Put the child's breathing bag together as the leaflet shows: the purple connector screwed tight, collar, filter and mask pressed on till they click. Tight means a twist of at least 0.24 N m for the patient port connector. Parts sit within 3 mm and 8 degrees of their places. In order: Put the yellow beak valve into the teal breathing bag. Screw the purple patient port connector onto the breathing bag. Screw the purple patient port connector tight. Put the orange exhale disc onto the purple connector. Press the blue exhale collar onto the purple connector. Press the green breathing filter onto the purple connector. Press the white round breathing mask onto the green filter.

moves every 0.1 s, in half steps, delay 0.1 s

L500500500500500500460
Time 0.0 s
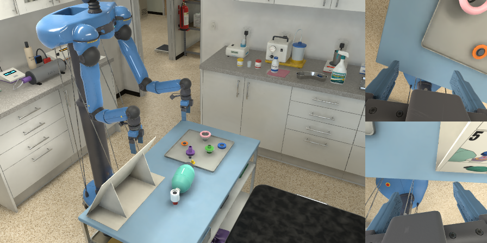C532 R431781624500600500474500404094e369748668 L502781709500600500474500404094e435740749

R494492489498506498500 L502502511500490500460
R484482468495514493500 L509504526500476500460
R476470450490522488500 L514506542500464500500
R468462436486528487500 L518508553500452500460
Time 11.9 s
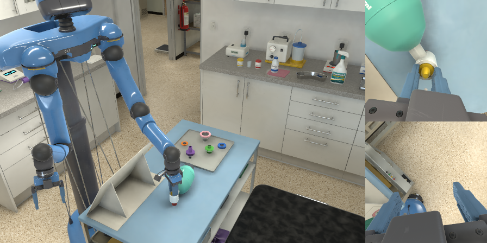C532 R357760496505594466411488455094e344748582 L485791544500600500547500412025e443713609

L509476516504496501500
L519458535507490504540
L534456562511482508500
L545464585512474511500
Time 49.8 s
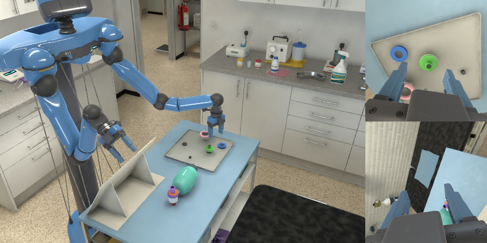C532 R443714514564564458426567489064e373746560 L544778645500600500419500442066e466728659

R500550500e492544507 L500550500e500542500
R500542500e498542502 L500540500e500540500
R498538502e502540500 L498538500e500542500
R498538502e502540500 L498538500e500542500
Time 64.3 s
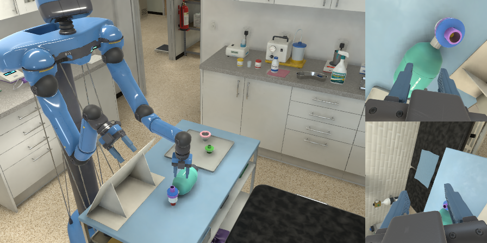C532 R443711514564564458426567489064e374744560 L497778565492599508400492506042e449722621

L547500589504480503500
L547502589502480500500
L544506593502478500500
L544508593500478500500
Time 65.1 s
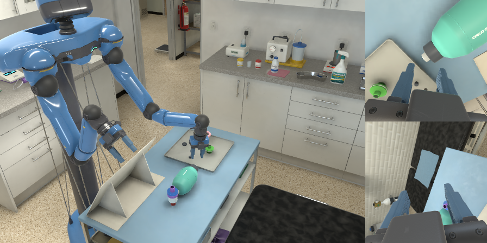C532 R443711514564564458426567489064e374744560 L517780605489599505404491473042e455731642

L538512592499478494500
L538514594497478493500
L539516594497478493500
L538516594499478494500
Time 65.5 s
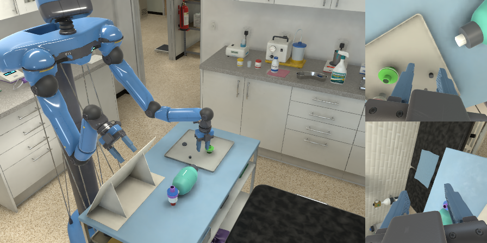C532 R443711514564564458426567489064e374744560 L526783625493600502410494457042e456733652

L536520593500478492500
L534522589500480492500
L528524573499484494500
L522524552499488496500
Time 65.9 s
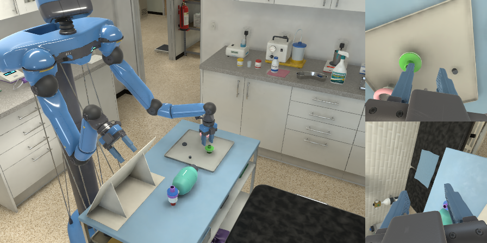C532 R443711514564564458426567489064e374744560 L534789647498600500418499442042e457734660

L511516527
L503504507500498498500
hold
hold
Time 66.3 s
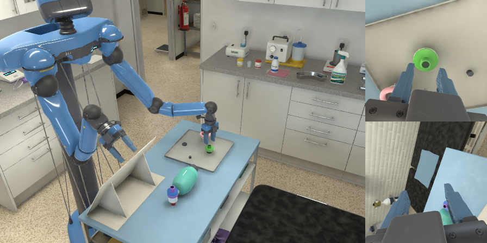C532 R443711514564564458426567489064e374744560 L536791650499600500420499440042e457734662

L500522500
L502546500
L502548502
L502536500
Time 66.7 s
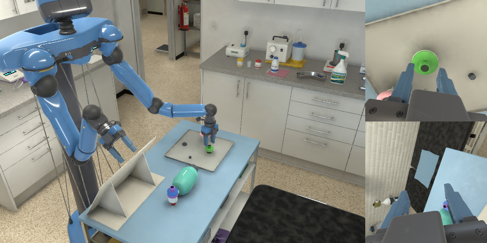C532 R443711514564564458426567489064e374744560 L536797650499600500420499440042e458733662

L500520500
hold
hold
L498498500500500500460
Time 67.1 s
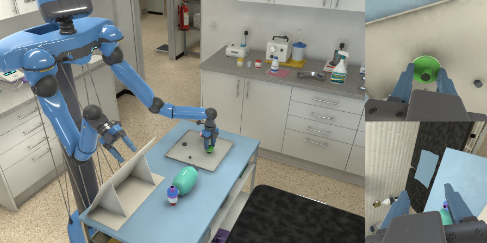C532 R443711514564564458426567489064e374744560 L536801650499600500420499440042e458733662

L500500500500500500460
L500500500500500500460
L500500500500500500463
hold
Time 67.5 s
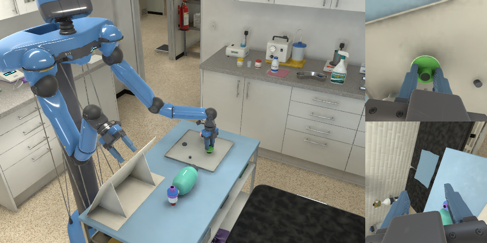C532 R443711514564564458426567489064e374744560 L536801650499600500420499440021e458733662

hold
hold
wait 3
L493476484500504500500
L485454466500508500500
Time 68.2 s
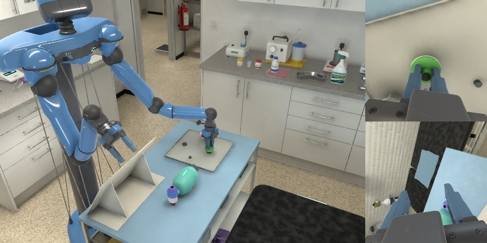C532 R443711514564564458426567489064e374744560 L536799649499600500419499441020e457734661

L475444442500514500500
L468446420500518502500
L462452410502520502500
L460456408502522502500
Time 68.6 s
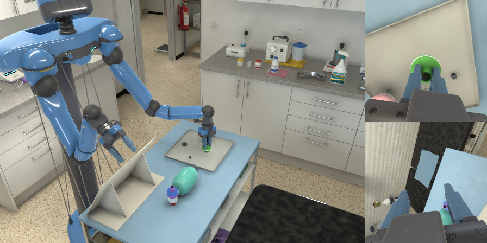C532 R443711514564564458426567489064e374744560 L529788633499600500412500452020e453735655

L461460406500522502500
L461462406500522502500
L461464406500524502500
L458464407500524502500
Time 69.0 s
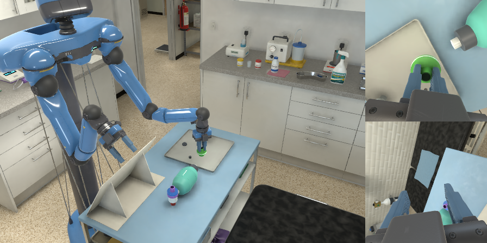C532 R443711514564564458426567489064e374744560 L520780612498600501405499468020e451735647

L456468407500522500500
L455470405500522500500
L455472405498522502500
L455474405498522502500
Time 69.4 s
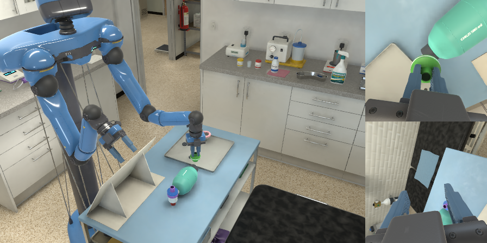C532 R443711514564564458426567489064e374744560 L511773591498600501401499484020e449732637

L454478407500522500500
L450480406500522500500
L448482405498522500500
L448482405498522500500
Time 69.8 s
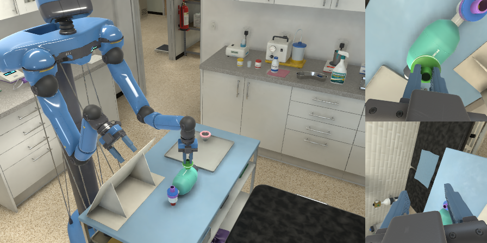C532 R443711514564564458426567489064e374744560 L500769571499600502400499501020e447727626

L448484405498522500500
L448488407498520500500
L450492410498518500500
L452494416498516500500
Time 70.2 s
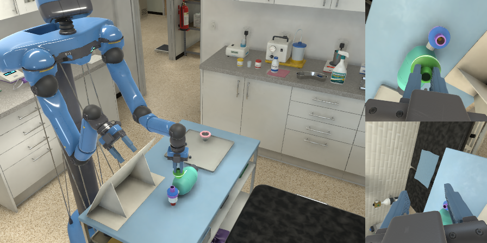C532 R443711514564564458426567489064e374744560 L487766547499600501402499518020e444720614

L462502437498512500500
L476508460498508500500
L489506483498504500500
L499500496
